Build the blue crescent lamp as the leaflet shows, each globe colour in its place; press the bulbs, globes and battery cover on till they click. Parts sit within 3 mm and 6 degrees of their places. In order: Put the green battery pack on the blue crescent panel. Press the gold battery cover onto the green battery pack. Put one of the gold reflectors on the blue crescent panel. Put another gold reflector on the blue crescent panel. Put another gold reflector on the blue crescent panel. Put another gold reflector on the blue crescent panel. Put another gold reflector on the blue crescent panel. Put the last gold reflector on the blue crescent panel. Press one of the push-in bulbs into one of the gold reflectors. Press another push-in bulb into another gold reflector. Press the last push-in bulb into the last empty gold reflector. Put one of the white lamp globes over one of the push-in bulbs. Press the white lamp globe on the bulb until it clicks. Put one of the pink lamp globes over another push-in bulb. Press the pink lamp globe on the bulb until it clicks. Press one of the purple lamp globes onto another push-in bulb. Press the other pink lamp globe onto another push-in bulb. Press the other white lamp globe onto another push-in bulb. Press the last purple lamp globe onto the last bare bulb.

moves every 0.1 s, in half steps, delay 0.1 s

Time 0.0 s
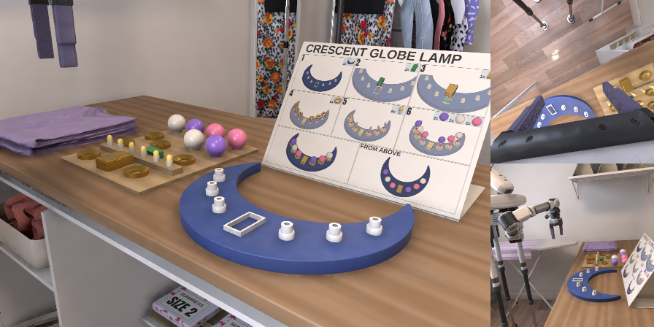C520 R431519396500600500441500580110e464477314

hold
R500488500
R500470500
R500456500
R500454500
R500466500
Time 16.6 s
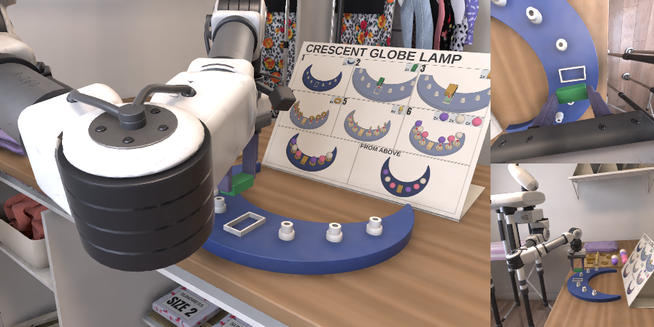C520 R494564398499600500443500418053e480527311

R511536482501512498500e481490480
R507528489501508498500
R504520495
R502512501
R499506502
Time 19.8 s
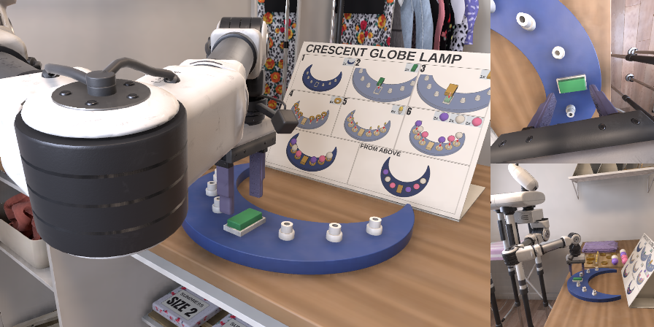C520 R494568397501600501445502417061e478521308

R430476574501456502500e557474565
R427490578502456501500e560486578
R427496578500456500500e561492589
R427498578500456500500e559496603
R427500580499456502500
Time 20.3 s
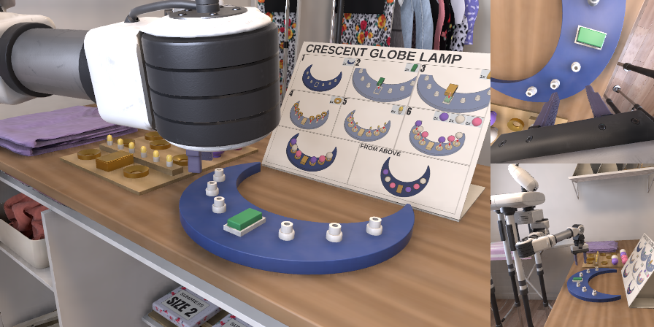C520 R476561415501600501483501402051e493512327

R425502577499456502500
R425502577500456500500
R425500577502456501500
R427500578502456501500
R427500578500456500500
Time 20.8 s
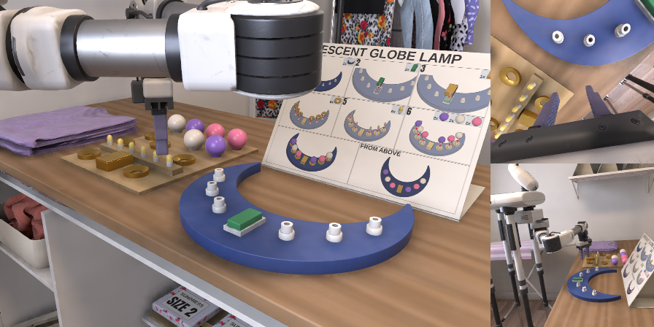C520 R456561436500600501524501403051e505510360

R427500578500454500500e497500632
R427502578500454500500e485502631
R428504576502456501500e478506620
R430510574502458501500
R436518568502460501500
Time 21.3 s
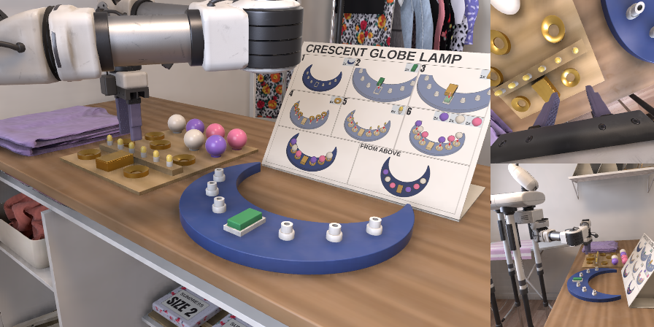C520 R437562456500600500562500421051e503509395

R451532551500466500500
R468542533500472500500
R485544517502484501500
R496540505502494501500
R500528500
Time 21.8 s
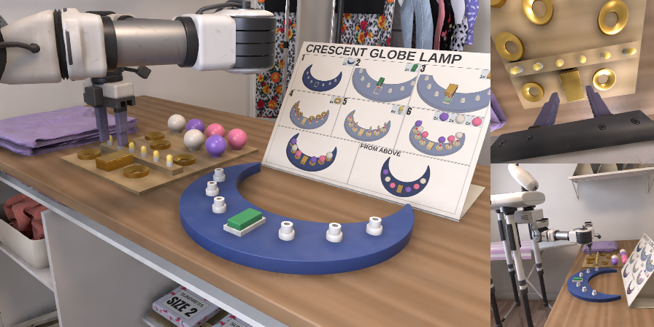C520 R425570468500600500581500441051e497513413

R500518500
hold
hold
R501500498
hold
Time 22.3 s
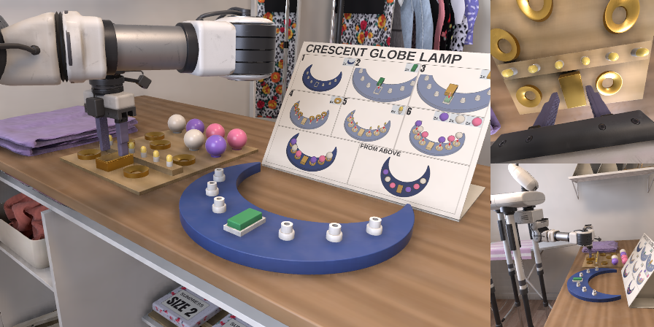C520 R425574468500600501581501442051e497515413

hold
hold
R501514498
R499528496499498502500
R499528496
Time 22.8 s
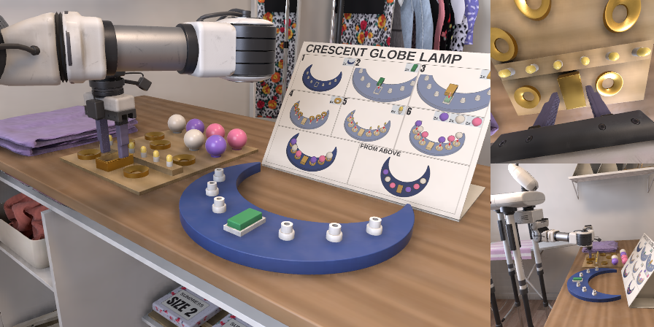C520 R425577468500600501581501442051e497515412

R501520498
R501512498
R500506500
hold
hold
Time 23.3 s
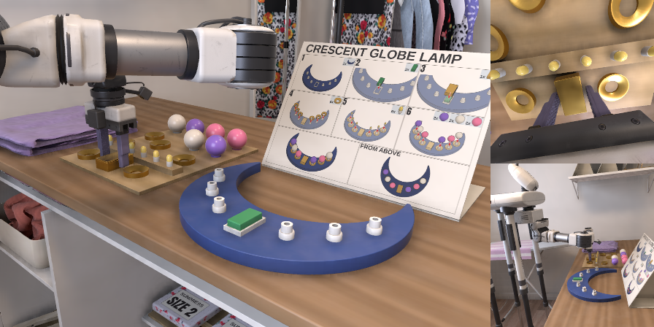C520 R425580467499600501582501442051e497518412

R500500500498500499460
R500500500498500499460
R500500500500500500460
hold
R500500500500500500460
hold
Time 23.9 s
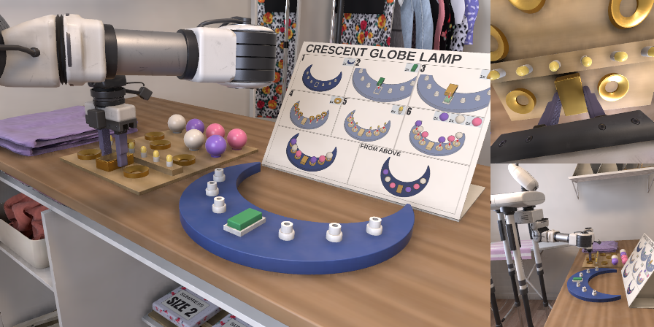C520 R425580467499600500582501442040e497518412

hold
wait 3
R501476498
R503448497
R514424485500502500500
R529416469e520466458
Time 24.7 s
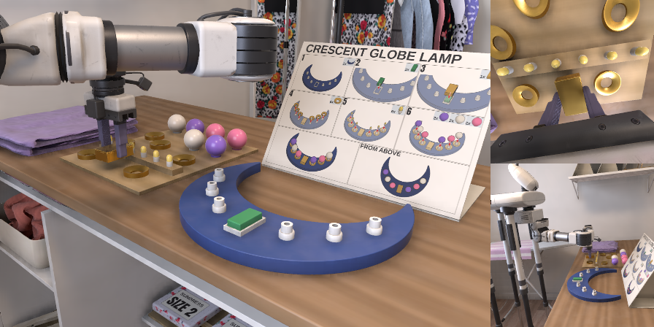C520 R426573467499600500582501442040e497515412

R549430449500502500500
R563454434500502500500
R572476426
R577490421498502499500e524506372
R578496420498504499500e516514365
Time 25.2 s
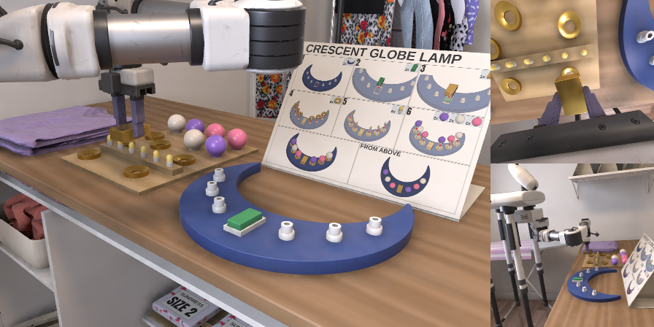C520 R441560451500600501581501441040e504509390

R576500419e506518365
R575500421500502500500
R575500421
R577498421500502500500
R577500421
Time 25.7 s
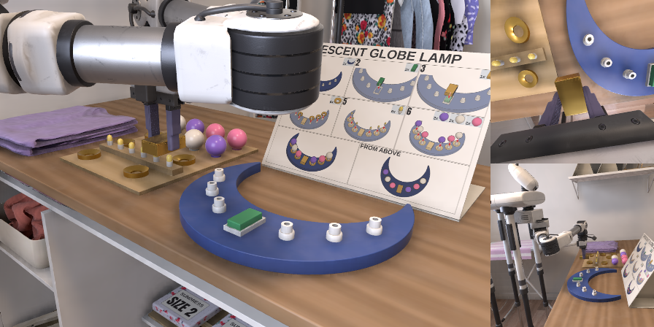C520 R462559430500600501580501439040e504513353

R576502419498502499500
R576500419498504499500
R576500419e439476396
R575502421
R572508424501502498500
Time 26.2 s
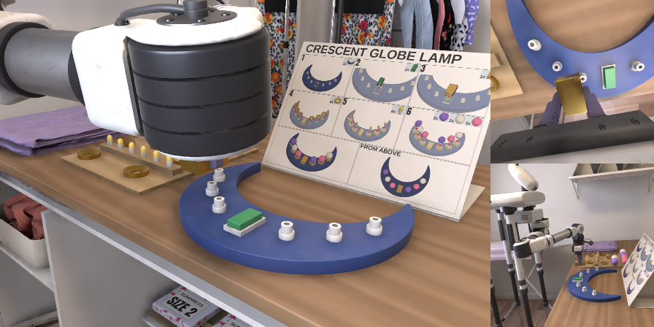C520 R482560409500600501578501438040e490513321

R566518431
R552530446
R537542462498502499500
R520546481
R506540493
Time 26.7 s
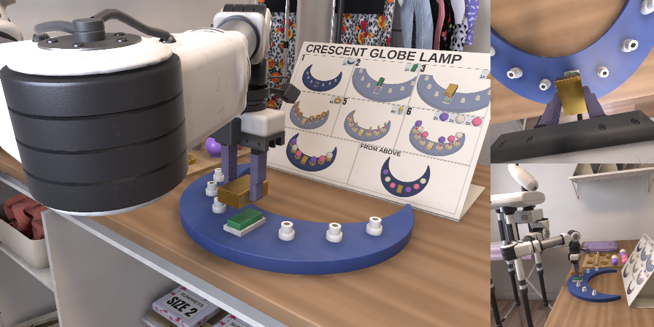C520 R496567395500600501577501436040e477516307

R500528500
R498518499
R500508500
hold
hold
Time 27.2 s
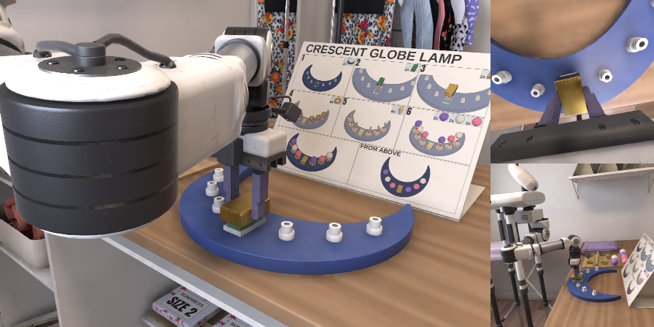C520 R497573394500600501577500436040e476519306

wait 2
R500502500
R500508500
R500512500
R499512502
R499510502
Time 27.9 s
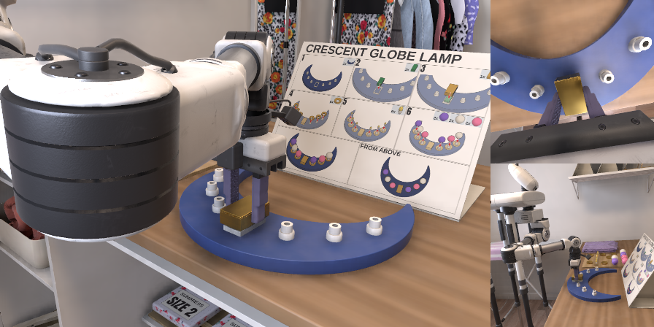C520 R497574394500600501577500436040e476520306

R500510500
hold
R500502500
hold
hold
R500508500500498500500
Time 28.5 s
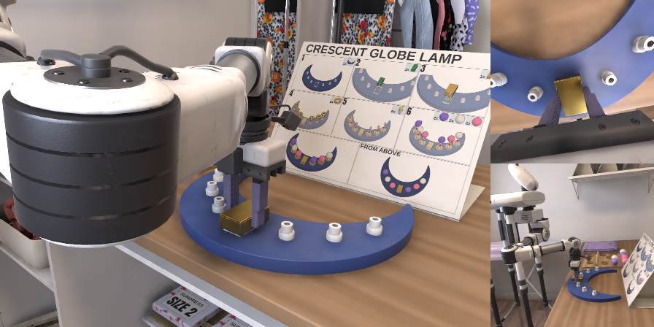C520 R497576394500600501577500436040e476521306

R500514500e498514499
R500514500
R500518500
hold
hold
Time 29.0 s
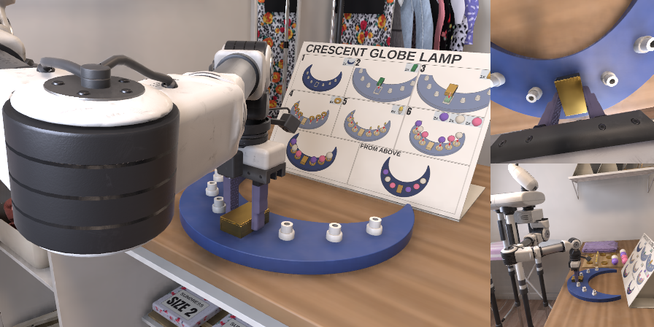C520 R497577394500600501578500437040e476522306

R500510500
R500504500
R500502500
hold
hold
R500502500500500500511
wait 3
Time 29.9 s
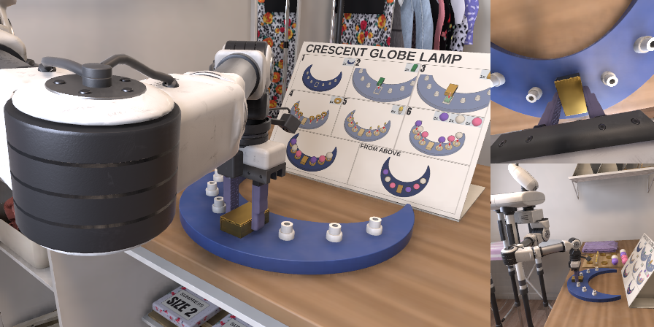C520 R497577394500600501578500437040e476522306

hold
hold
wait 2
R499476502
R499452504500500500511
R492436521
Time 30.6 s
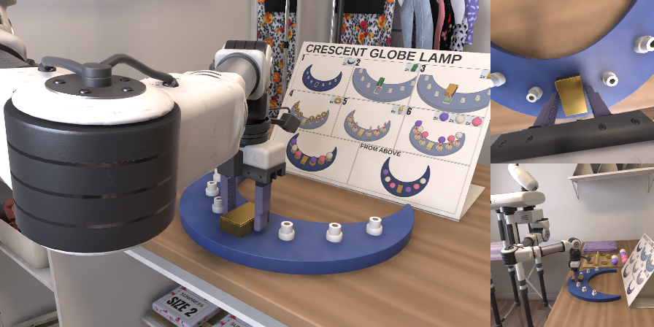C520 R497575395500600501578500437051e476521306

R482436543
R470454571
R463478590
R459494599
R458498601
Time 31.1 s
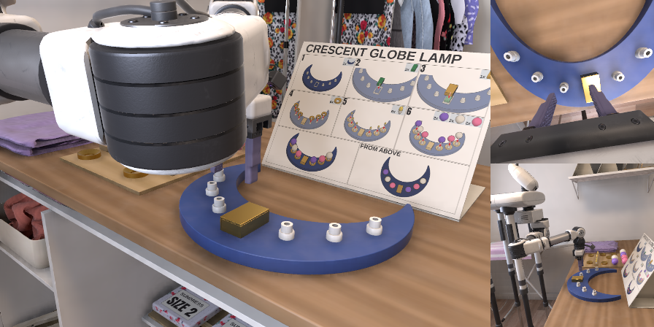C520 R491562408500600501578500437062e488513318

R457500598e558496607
R457500598e551500611
R459500599
R459500599
R459502599
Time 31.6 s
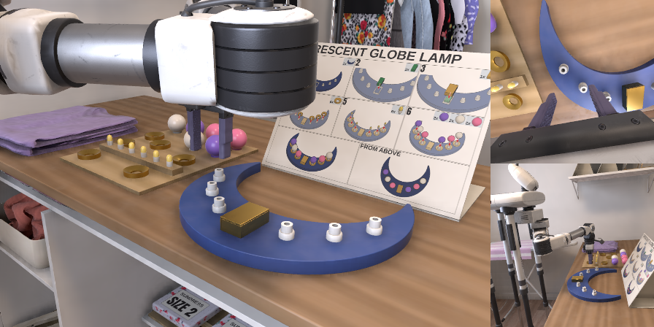C520 R479562434500600500578500437062e502511347

R458502601
R459502599
R457504596
R460514593
R465526584
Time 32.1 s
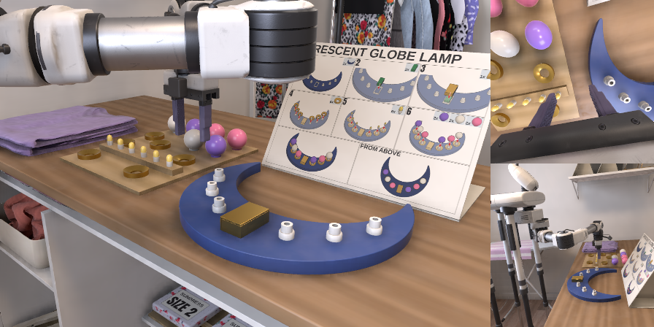C520 R468563461499600500578501437062e506509379

R476540560e490524566
R486550538
R493550517
R496542505
R501530498
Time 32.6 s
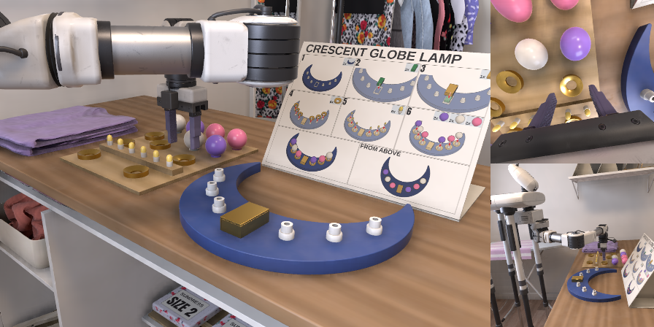C520 R461573475499600500578501437062e503515395

R501518498
hold
R500502500
hold
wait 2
R500508500
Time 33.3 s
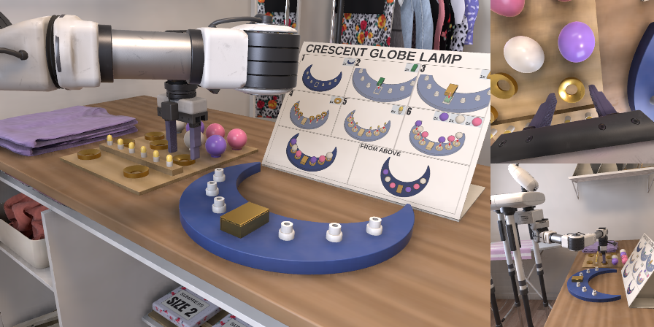C520 R461578475499600501578501437062e503517394

R498518501500502500500
R498518501
R500514500
hold
R500504500
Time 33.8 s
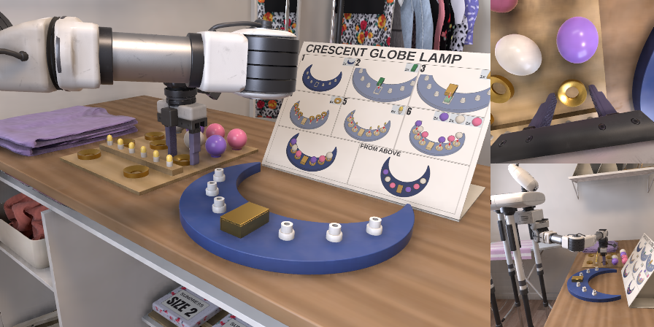C520 R461581475499600501577501436062e503518395

R500502500500500500460
R500502500500500500460
R500500500500500500460
hold
hold
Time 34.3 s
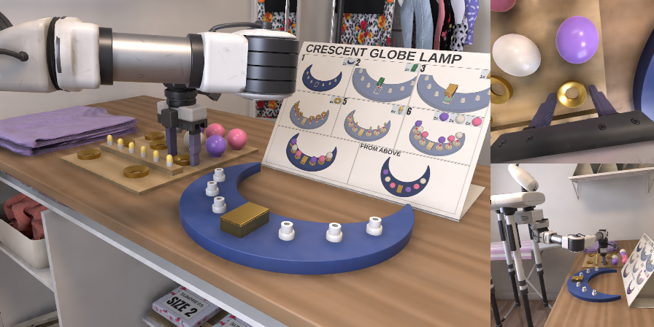C520 R461582475499600501577501436055e503519395

R500500500500500500460
R500500500500500500490
R500500500500500500490
R500500500500500500490
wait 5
R500476500
R502450499
R511424489
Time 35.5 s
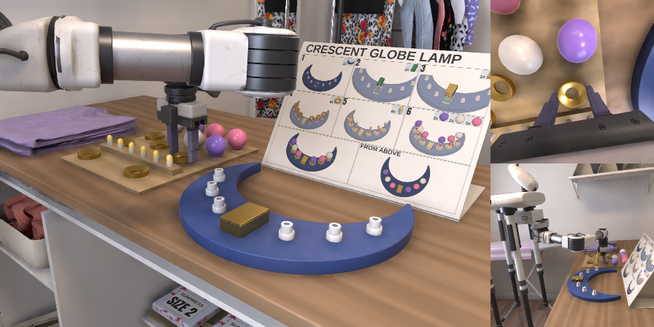C520 R461578475499600501577501436051e503518395

R523412477
R540422459e510470447
R554442444
R566466433
R574482427
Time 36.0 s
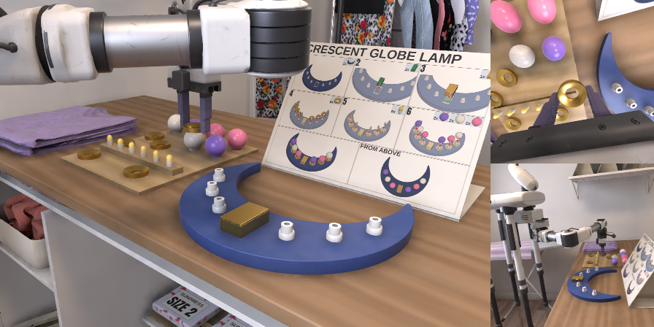C520 R471560465499600501577501436051e505509384

R574494425
R574498425
R572500424e490508408
R573500422e485512411
R575500423
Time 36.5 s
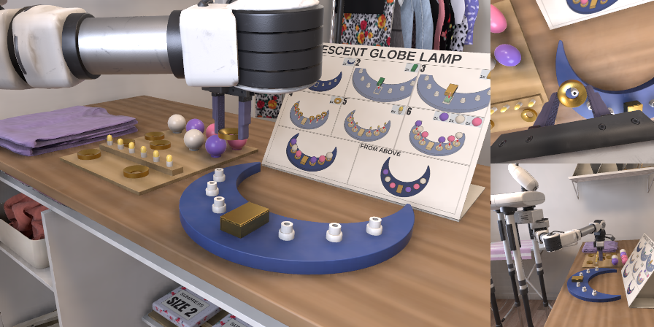C520 R491558445499600501577501436051e505509358

R574500425
R574500425
R575502423
R575500423
R574500425
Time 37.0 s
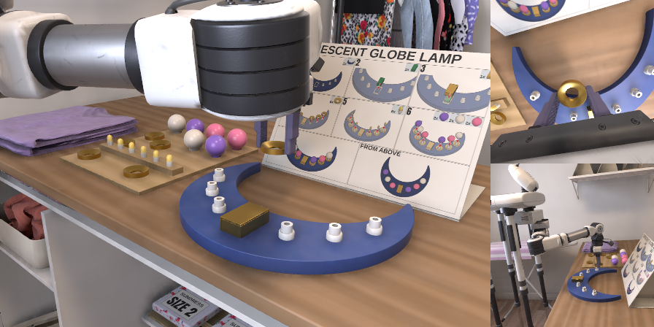C520 R511558425500600501577501436051e499511337

R572500424
R572500424e477508456
R574500425
R574504425
R569510428
